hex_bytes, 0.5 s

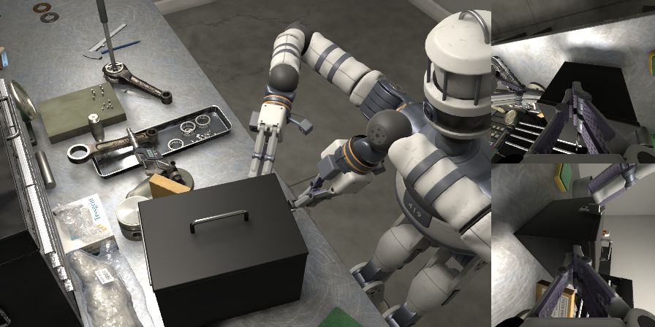R 27 780 672, -24 37 -90, -10 -93 -36, 0. L 115 751 588, -47 88 11, 26 25 -93, 0. Camera 929, 0 74 67, 100 0 0

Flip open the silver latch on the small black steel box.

7FD7FE7FA800800800FEF89279E944800800800FF7
